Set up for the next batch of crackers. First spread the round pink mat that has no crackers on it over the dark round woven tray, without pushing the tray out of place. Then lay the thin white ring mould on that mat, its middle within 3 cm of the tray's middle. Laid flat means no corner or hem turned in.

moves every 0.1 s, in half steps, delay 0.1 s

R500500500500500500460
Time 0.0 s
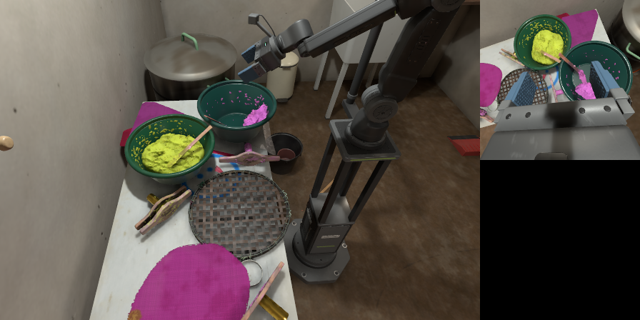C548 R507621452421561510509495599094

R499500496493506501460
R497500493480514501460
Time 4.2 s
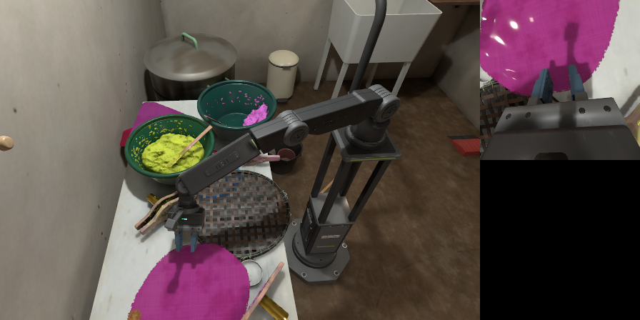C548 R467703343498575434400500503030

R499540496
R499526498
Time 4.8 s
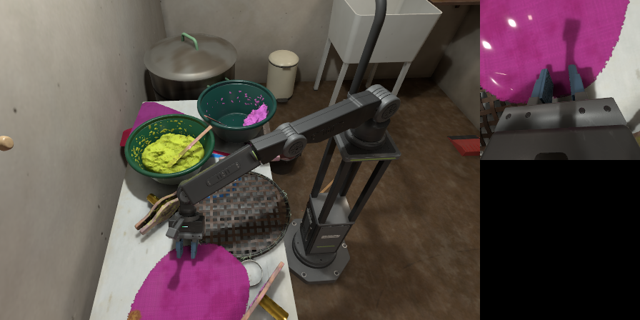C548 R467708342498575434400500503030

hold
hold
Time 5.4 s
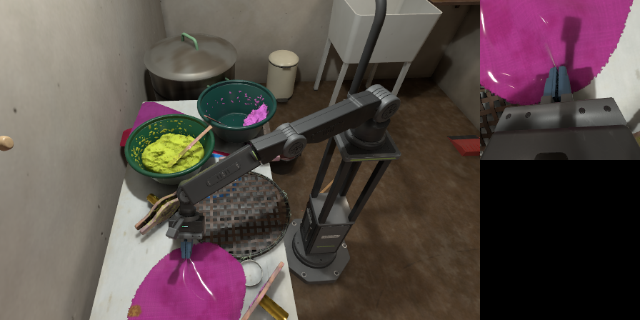C548 R467708342498575434400500503002

hold
hold
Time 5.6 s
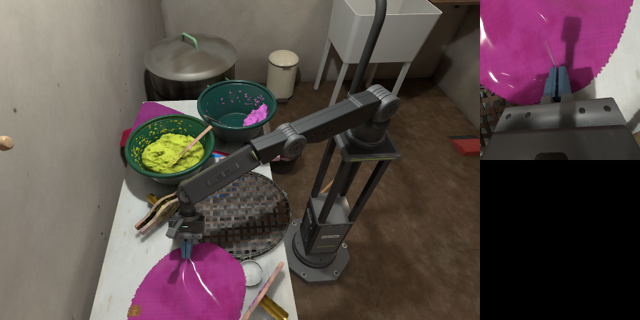C548 R467708342498575434400500503002

hold
R503488503
R505470506
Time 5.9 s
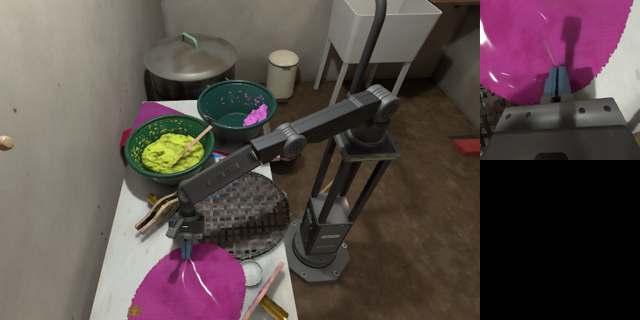C548 R467708343498575434400500503002

R513454516498504501500
R521450526497508500500
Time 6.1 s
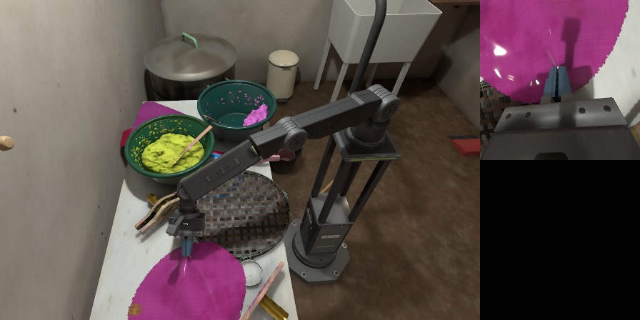C548 R468703344497575434400500504002

R525458531497510500500
R524472530497510500500
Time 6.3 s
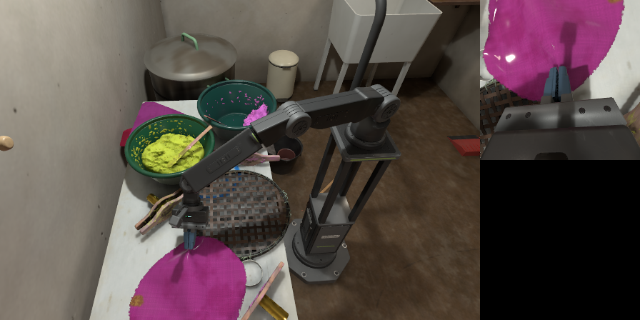C548 R471698347494574433400500508002

R516488520497506500500
R506496508
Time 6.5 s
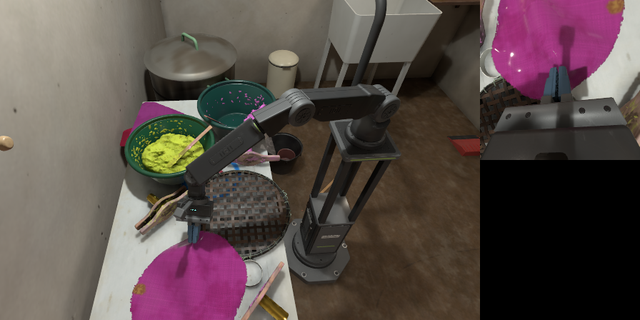C548 R473697350492573432401500511002

hold
hold
hold
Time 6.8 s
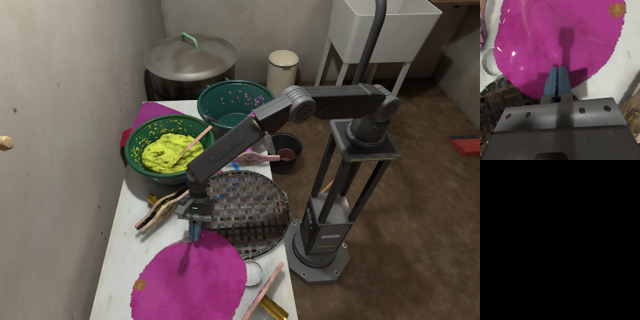C548 R473697350492573432401500511002

hold
R514500514500506500500
R529500533500512500500
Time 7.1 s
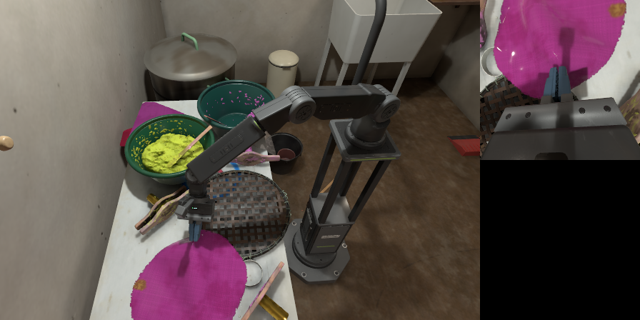C548 R473697350492573432401500511002

R545498556500518500500
R559498570502522499500
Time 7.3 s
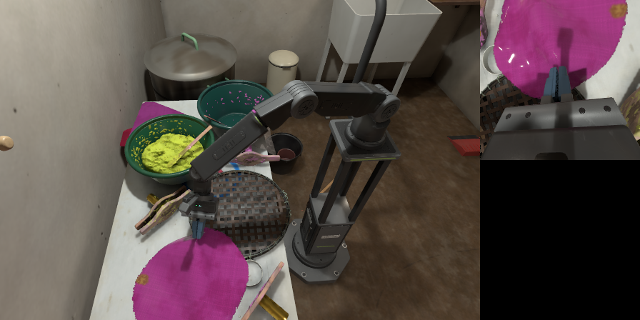C548 R477697354488573433401500517002

R567498580502526499500
R571500582502526499500
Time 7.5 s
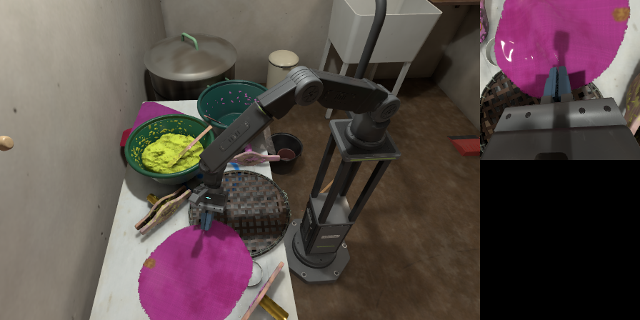C548 R484696362482573434403500526002

R573500585502526499500
R575500583502528499500
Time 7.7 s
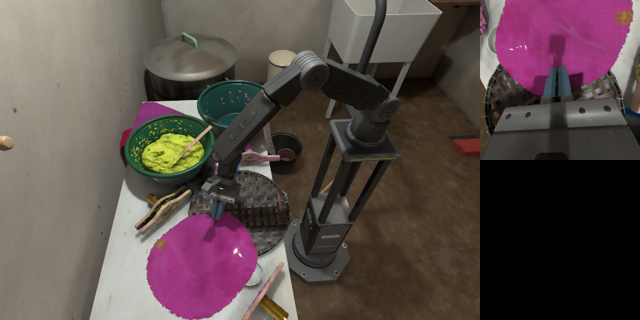C548 R492696371476574437406500535002

R577502579500528500500
R577504577500528500500
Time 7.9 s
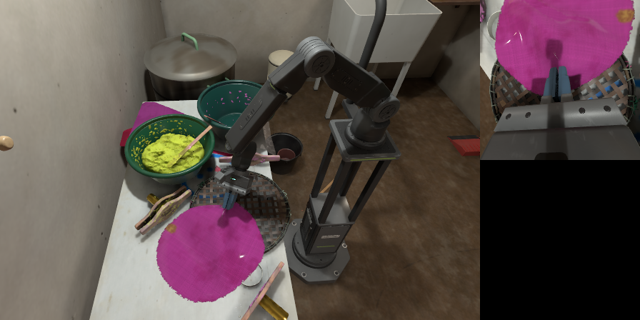C548 R500696380469574440411500545002

R577504577499530498500
R577506577500530497500
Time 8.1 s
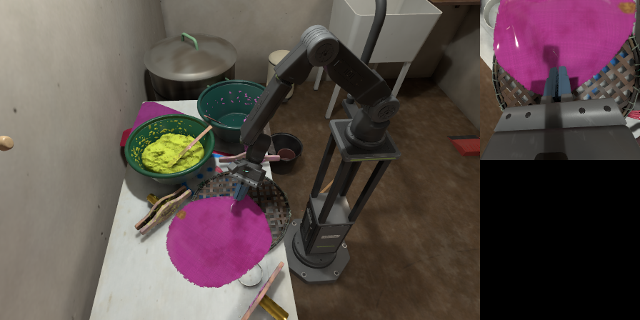C548 R508697389463574444416500554002

R571510569502526499500
R562514558500522500500
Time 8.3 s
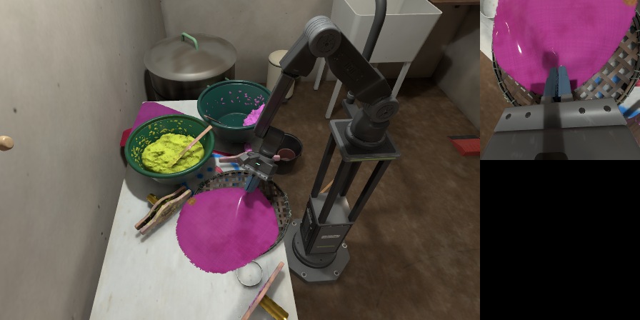C548 R517697397458574448423500563002

R545522540500514500500
R529524526
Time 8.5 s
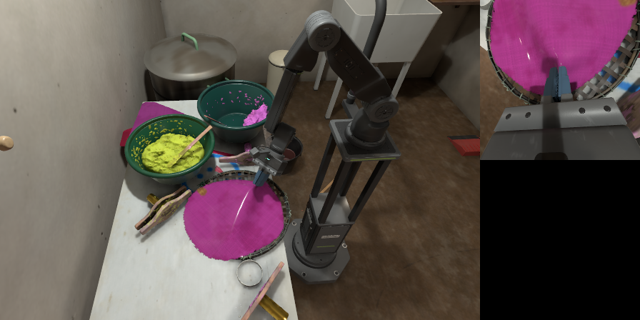C548 R523699402454574451428500569002

R514516514
hold
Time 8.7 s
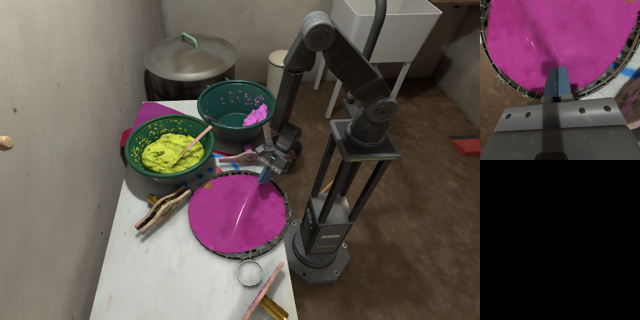C548 R525701405453574452428500570002

hold
hold
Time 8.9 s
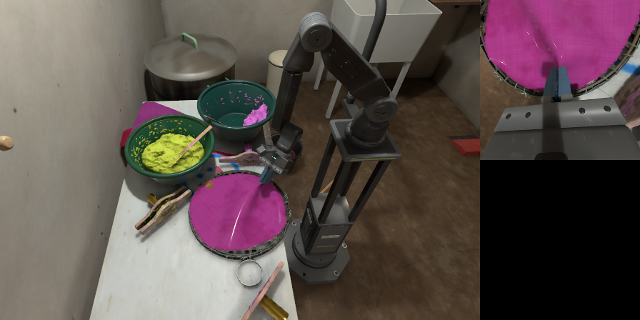C548 R526702405453574452428500570002

hold
hold
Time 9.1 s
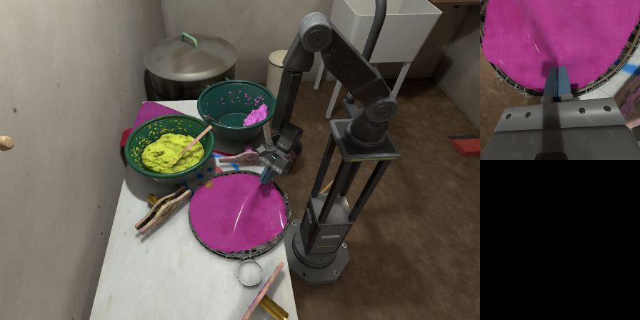C548 R525702405454574452428500570002

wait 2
R500502500500500500530
hold
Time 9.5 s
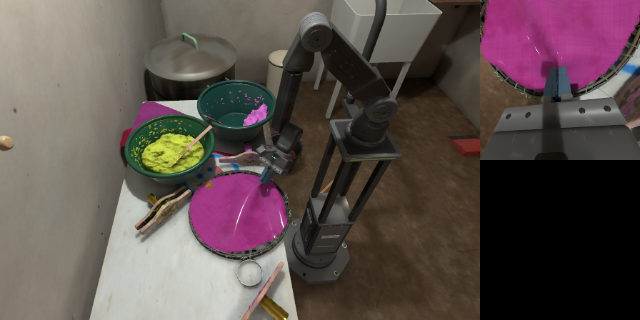C548 R525702405454574452428500569002

R500500500
hold
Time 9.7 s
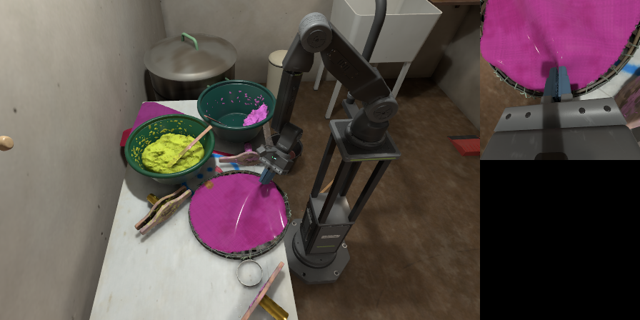C548 R525702405454574452428500569002

hold
hold
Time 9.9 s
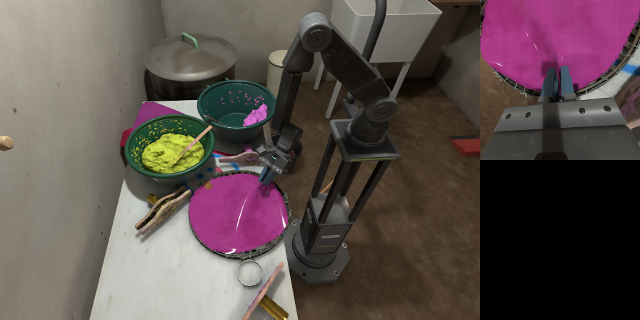C548 R525702405454574452428500569017

hold
hold
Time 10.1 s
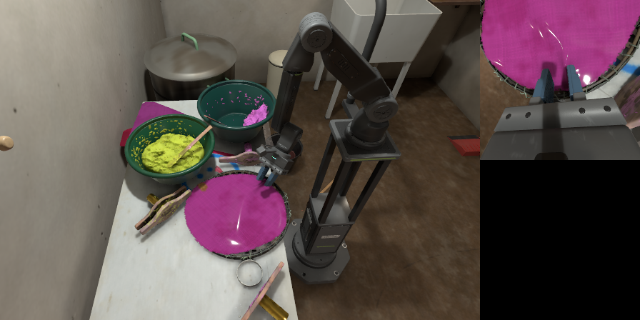C548 R525702405454574452428500569032

hold
hold
R499492493
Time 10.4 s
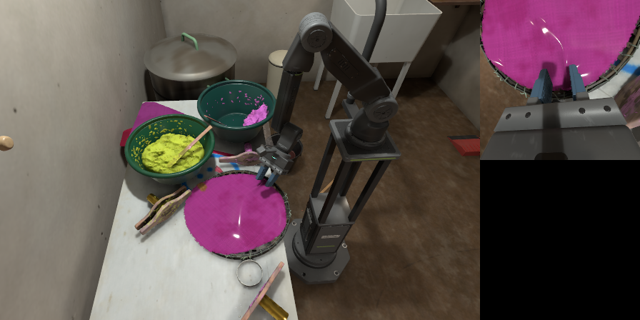C548 R525702405454574452428500569032

R496478483
R489466460500494500500
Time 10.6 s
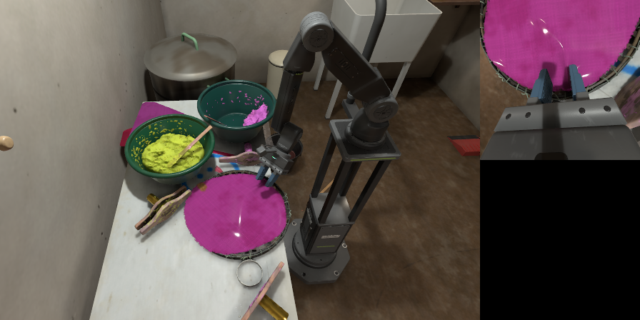C548 R525700403453574452428500569032

R480462434500486500500
R475468412500478500500
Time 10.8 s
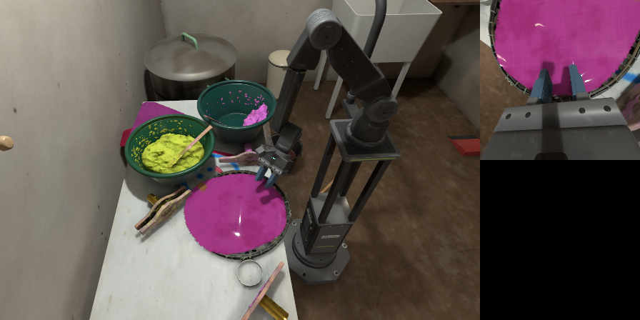C548 R523696396456574449425500566032

R472484402500472500500
R468496397498466501500
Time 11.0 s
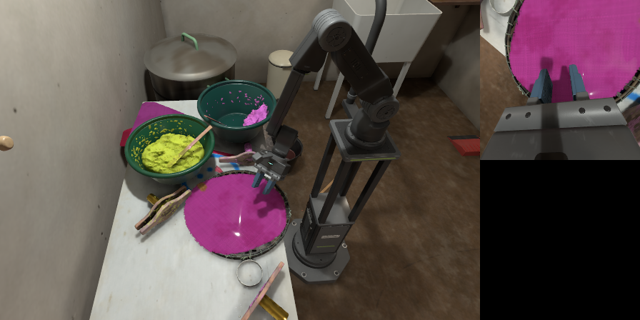C548 R520693386461574445418500558032

R470500396498464501500
R470498396498464501500
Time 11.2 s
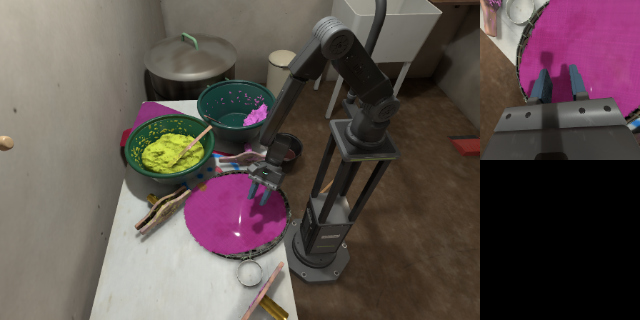C548 R517694374469574440411500546032

R468498397500466500500
R470498399499466498500
